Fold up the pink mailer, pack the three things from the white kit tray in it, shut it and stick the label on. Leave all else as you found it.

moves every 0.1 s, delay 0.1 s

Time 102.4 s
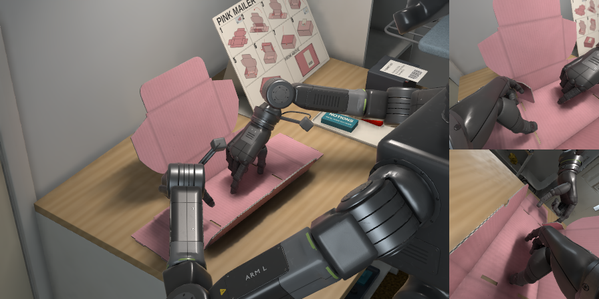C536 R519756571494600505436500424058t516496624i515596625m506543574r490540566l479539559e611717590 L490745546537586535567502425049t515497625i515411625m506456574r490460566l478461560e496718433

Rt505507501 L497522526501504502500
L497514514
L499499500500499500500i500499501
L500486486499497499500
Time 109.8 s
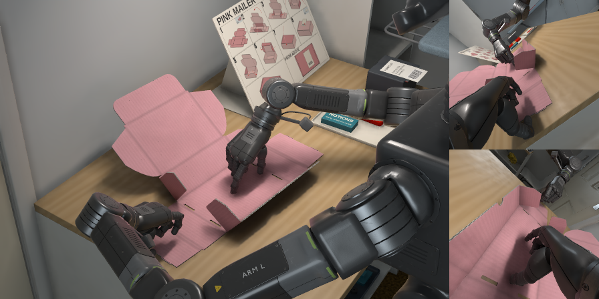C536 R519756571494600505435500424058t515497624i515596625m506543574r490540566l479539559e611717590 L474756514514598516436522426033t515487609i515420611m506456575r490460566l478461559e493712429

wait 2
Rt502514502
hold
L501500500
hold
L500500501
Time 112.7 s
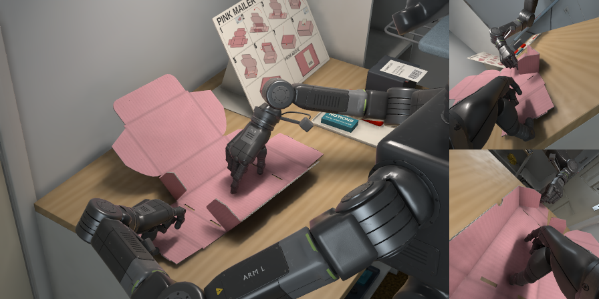C536 R518756570493600504435499424058t515495624i515594626m506543574r490540566l479539559e611717590 L476754517521595525439532428037t516490611i515420611m506456575r490460566l478461559e494713429

Ri501497500 L515479517499501500500t501491496
L518480520499500501500t501492497
Ri501498501 L522485524499500500500
Ri502498501 L523492526t500497500
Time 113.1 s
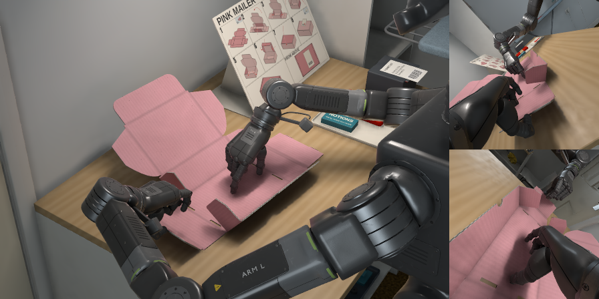C536 R518756570494600505435500424056t515497625i515594625m506543574r490540566l479539559e611717590 L480745521519595524438531428030t516483607i515420611m506456575r490460566l478461559e492711430

Ri502498501 L522499526t501499501
L516500521t499500503i500499501
Ri501498501 L501498502t497505512i500494509
Rt502513501 L484496484502500499500t498510516i500488514
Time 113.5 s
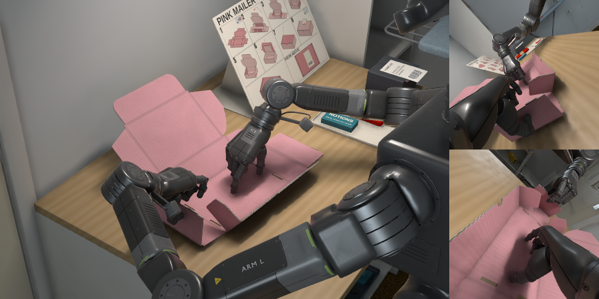C536 R518756571494600505435500424056t515499625i515595626m506543574r490540566l479539559e610717590 L488744530520595523438531428031t516484609i515419612m506456575r490460566l478461559e492712435

Ri501498500 L474497474505499496500t500516514i500488512
Rt502512501 L475499474508498493500t503512507i500490505e502499481
R503517500i501499500 L480498479510496491500t502506502
R504516501t502512501 L485496486511494491500t500504500
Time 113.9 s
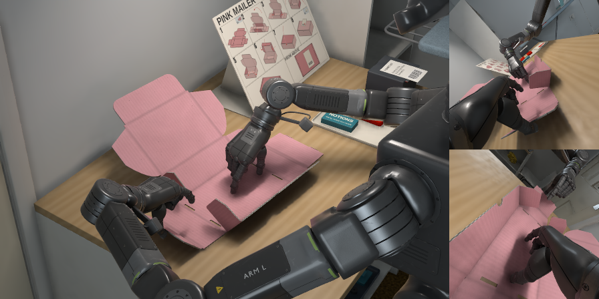C536 R518756571494600505435500424056t515498625i515595625m506543574r490540566l479539559e610717590 L479743520525592531442540429056t516501625i515403625m506456575r490460566l478461559e493712429

Rt502511501 L491499493512493490500t499504499
L496504499512493491500
L501510504512492491500t499502499
Rt502509501 L503512506512493492500
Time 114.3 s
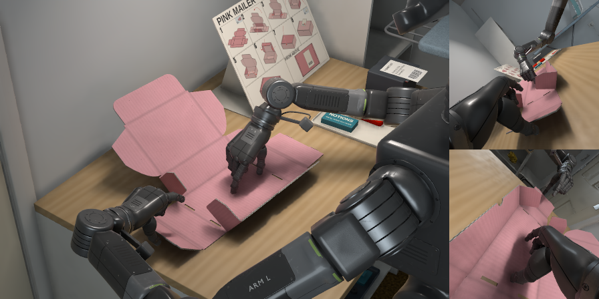C536 R519756571494600506435500424055t515499625i515596625m506543574r490540566l479539559e611717590 L476742518532581549454558433060t516504624i515402625m506456575r490460566l478461559e496715424

L502509505508495494500
Rt502508501
hold
Rt502507501
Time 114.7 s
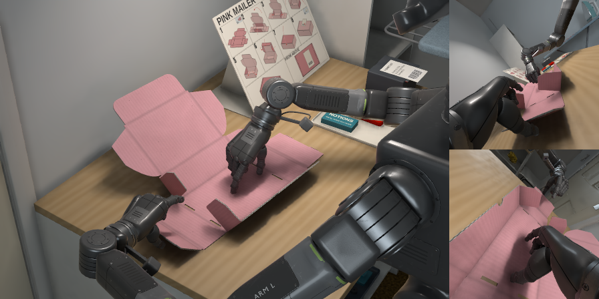C536 R519756571494600505435500424055t515499625i515596625m506543574r490540566l479539559e611717590 L477745520534574558462567436061t515505624i515402625m506456575r490460566l478461559e500721423

hold
Li501499500
Rt502506500 Lt500502500i503497500m499499511
Lt500504500i506495500m498486534
Lt500506499i507494499m499456547
Rt502506501 Lt500505499i506496499m501443537
L500500501m502457515
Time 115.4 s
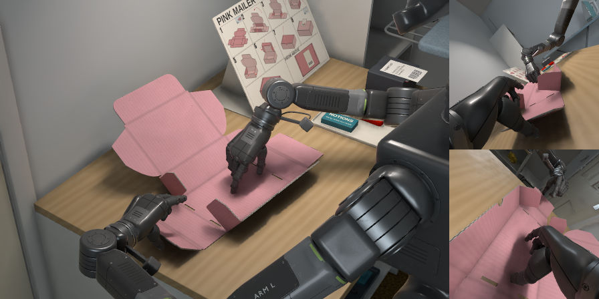C536 R519756571494600505435500424056t515499624i515596625m506543574r490540566l479539559e611717590 L477745520534574558462567436074t515509624i520397625m504443610r490460566l478461559e500721423

Rt502505501 Lm502476502
Lm500490499
Lm500494500
Rt502505501 L505502506501500499500t500496501i500507501m500505500
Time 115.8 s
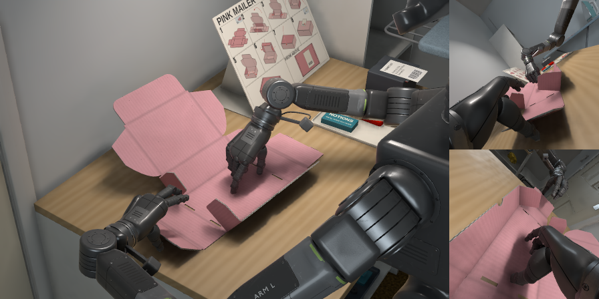C536 R519756571494600505435500424056t515499624i515596625m506543574r490540566l479539559e611717590 L477745520534574558462567436096t515512623i524394624m506396625r490460566l478461559e500721423

L514506516503500498500m500505500
L520503522503500498500t500495501m500505500
Rt502505501 L519494521502500499500t500495501m500500501e503504504
L514483517t500491502i500503501m500502500r500500498l500500499e498498500
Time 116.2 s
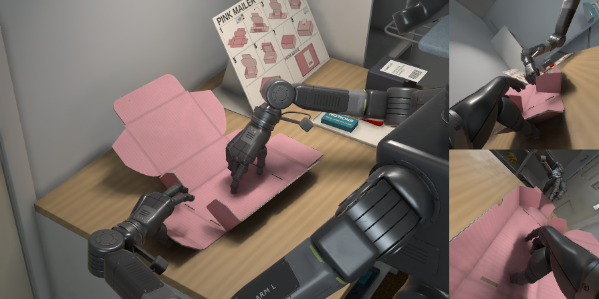C536 R518756571494600505435500424056t515498624i515595625m506543574r490540566l479539559e611717590 L482746524536572560463570438093t515508624i524401625m506399625r490460566l478461559e502724425

Ri501499501 L512477514t500487502i500505501m500505500r500500497l501500497e496495500
L512475515r500500497e495494501
Ri502500501 L514474518498500501500t501491501m500502500r500500497l501499497e494493503
L517478521497500502500t501503499i500496499m500498500r500500502l500500502e493493506
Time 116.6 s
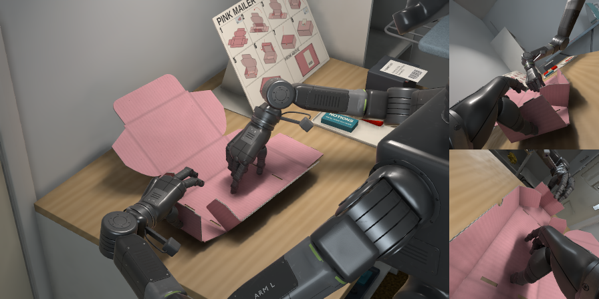C536 R518756571494600505435500424056t515498624i515595626m506543574r490540566l479539559e611717590 L487738530535572560463570439083t514502625i524406626m506403625r490460563l479461557e501722425

Ri502501500 L519482523496500502500r500500502l500500502
L520487525495500503500t501505499l500501503
L521491526494500503500r500500502
L522496527493500504500
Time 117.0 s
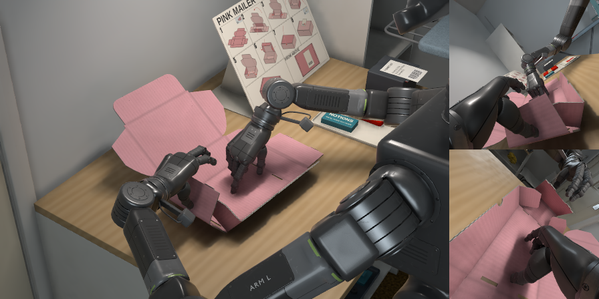C536 R519756571494600505435500424056t515499624i515595626m506543574r490540566l479539559e611717590 L493731538533576556461565435091t514508623i524402625m506402626r490460565l479461558e498719429

Rt503505501i502501499 L522501527492500504500t502497501
L510503514493500504500
L489503489t502496501
L473501471t501494500i500506500m500505500e498493477
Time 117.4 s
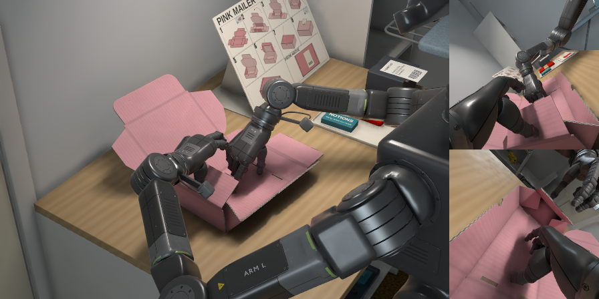C536 R519756571494600505435500424056t515499624i515596625m506543574r490540566l479539559e611717590 L500729546528584547457555428089t514506624i524402625m506402625r490460566l479461559e494715435

L471499468e499493476
Ri501500501 L476496474t500497500i500505500m500505500
L481495479t500496501m500502500
L484492482499499500500t500489501i500505501m500505500r500499498l500499499
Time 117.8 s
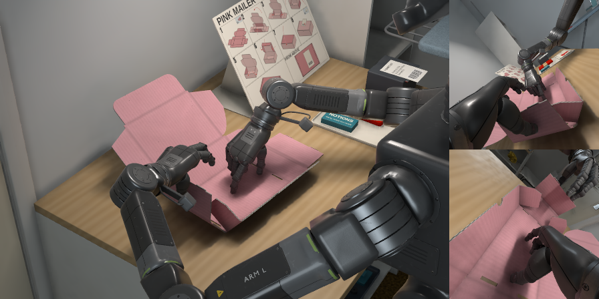C536 R518756571494600505435500424056t515499625i515596625m506543574r490540566l479539559e611717590 L490729535528584547457555428079t515501624i524408625m506406625r490460566l479461559e494713427

L489486485499498500500t500488501i500506501r500500497l501500498
L498478491498496500500t500501500i500502500m500501500r500500501l500500501
Rt502504501i501501500 L511472498496493500500t500500499i500502499m500505500r500500502l500500501
L522478503494488501500i500502499
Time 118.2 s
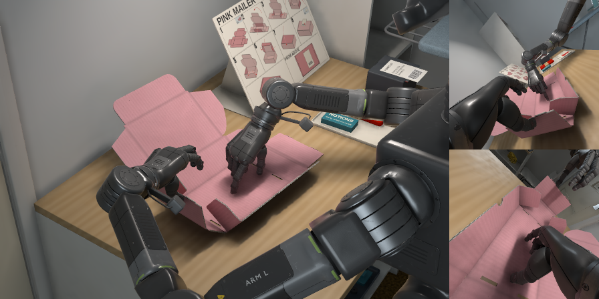C536 R518756571494600505435500424056t515499625i515596626m506543574r490540566l479539559e611717590 L487722528526585547460553425067t515494625i524412626m506410625r490460565l479461559e493708420

L530494505493484502500i500504500m500505500
L535507505492482502500t500496500i500504500m500504500
L536512506492481501500t500490500i500506500m500505499r500500499l501500499
L537513506492481501500t500498500i500502500m500502500r500500499l501500500
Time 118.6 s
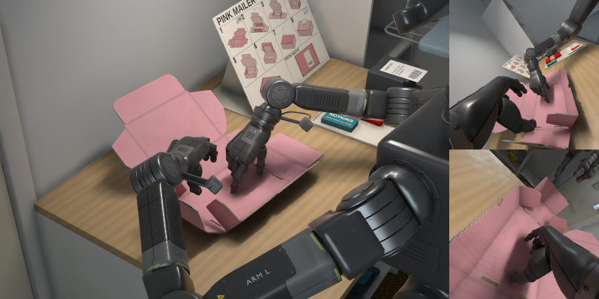C536 R519756571494600505435500424056t515499625i515595626m506543574r490540566l479539559e611717590 L496720529515589543474545415061t515492624i524416625m506416626r490460566l478461559e493703415

Rt502503501 L537516506492481501500t500496500i500505500m500505500r499500500
Ri500502500 L536518507492481501500t500496500i500505500m500505500r500500501
Rt502503500 L535520507492481501500t500496500m500505500
L532522508492481501500t500496500i500503500m500503500
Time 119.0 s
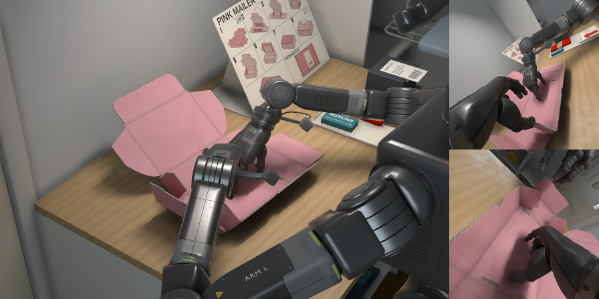C536 R519756571494600505435500424055t515499625i515595626m506543574r490540566l479539559e611717590 L513727531503594534499534406047t515485624i523423625m506423625r490460566l479461559e493708419

Ri501502499 L528524508493482501500t500493499i500504499m500504499r500500499
Rt502502500 L520530506495487501500t501483497i499509499m500508498r500500497l500500498
Rt503502500 L510536503t500499500i500501500m500501500r500500499l499500500
L499536503498498501500t499505501i500497501m500497501r500500501l500500501
